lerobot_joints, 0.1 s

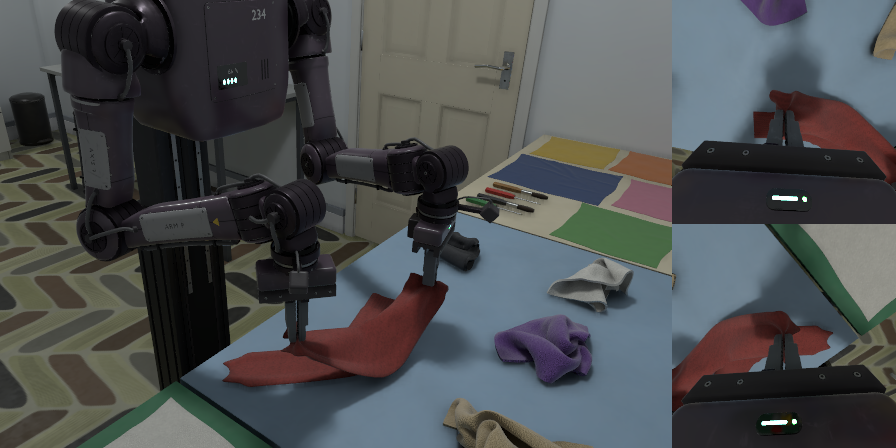R joints -4 7 -14 116 17 -111 40, 405 -181 905, 0 0 -100, -66 -75 0, 3. L joints 13 -3 -19 96 6 -108 27, 486 91 903, 0 0 -100, 22 -98 0, 3. Torso joints 805. Base. Camera 853 -688 1425, -53 72 -45, 80 60 2
{"right_j1.pos": -3.8, "right_j2.pos": 7.3, "right_j3.pos": -14.3, "right_j4.pos": 116.0, "right_j5.pos": 17.3, "right_j6.pos": -111.3, "right_j7.pos": 39.9, "right_grip.pos": 3, "left_j1.pos": 12.7, "left_j2.pos": -2.7, "left_j3.pos": -19.5, "left_j4.pos": 95.7, "left_j5.pos": 5.5, "left_j6.pos": -108.3, "left_j7.pos": 27.0, "left_grip.pos": 3, "t1.pos": 805.4, "forward.pos": 0.0, "left.pos": 0.0, "turn_left.pos": 0.0}

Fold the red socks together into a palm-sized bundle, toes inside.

{"right_j1.pos": -3.8, "right_j2.pos": 7.3, "right_j3.pos": -14.3, "right_j4.pos": 116.0, "right_j5.pos": 17.3, "right_j6.pos": -111.3, "right_j7.pos": 39.8, "right_grip.pos": 0, "left_j1.pos": 12.7, "left_j2.pos": -2.7, "left_j3.pos": -19.5, "left_j4.pos": 95.6, "left_j5.pos": 5.5, "left_j6.pos": -108.3, "left_j7.pos": 27.1, "left_grip.pos": 1, "t1.pos": 805.4, "forward.pos": -0.1, "left.pos": 0.2, "turn_left.pos": 0.0}
